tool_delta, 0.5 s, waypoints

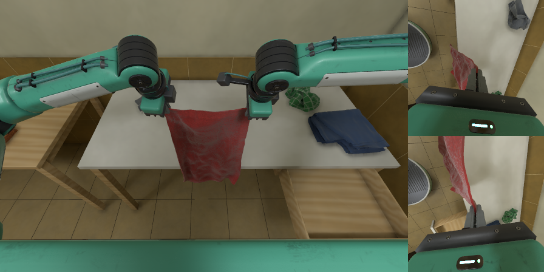R 134 372 388, 1 92 39, 1 -39 92, 3. L -114 370 396, 4 92 39, 11 -39 91, 3. Base. Head 0 52. Camera 1584, 0 78 62, 100 0 0

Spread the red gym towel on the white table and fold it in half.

R500483540500501500501 L500483541500500501501 B500500500
